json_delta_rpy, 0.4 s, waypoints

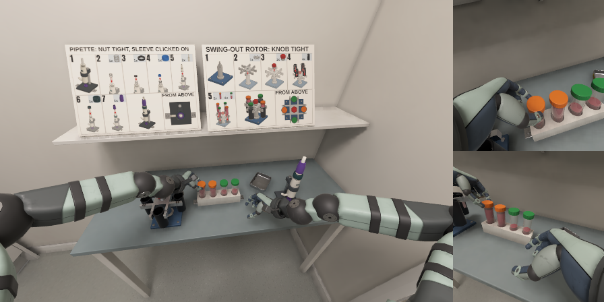R 461 -175 92, 11 64 -76, 98 -18 -1, 27, tips 12 12 105, 13 66 105, 5 36 62, -8 34 55. L 601 0 122, 6 -60 -80, -100 -8 -2, 17, tips 13 -18 104, 13 -60 105, 5 -36 58, -8 -34 52. Base. Head -12 35. Camera 141 -19 612, 80 -17 -58, -21 -98 0

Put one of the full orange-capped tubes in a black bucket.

{"right": {"position": {"x": -0.2, "y": -0.2, "z": 0.0}, "grip": 0.34, "thumb": {"thumb_x": 0.1, "thumb_y": -0.6, "thumb_z": 0.0}, "index": {"index_x": 0.0, "index_y": 0.1, "index_z": 0.0}, "middle": {"middle_x": 0.0, "middle_y": 0.0, "middle_z": 0.1}, "ring": {"ring_x": 0.0, "ring_y": 0.0, "ring_z": 0.1}}, "left": {"position": {"x": -0.8, "y": 0.9, "z": 46.1}, "grip": 0.03, "thumb": {"thumb_x": 0.9, "thumb_y": -12.8, "thumb_z": -3.0}, "index": {"index_x": 1.2, "index_y": 10.8, "index_z": -2.5}, "middle": {"middle_x": 0.0, "middle_y": 0.0, "middle_z": -3.8}, "ring": {"ring_x": 0.0, "ring_y": -0.5, "ring_z": -3.0}}, "head": {"pan": -0.1, "tilt": 0.1}}
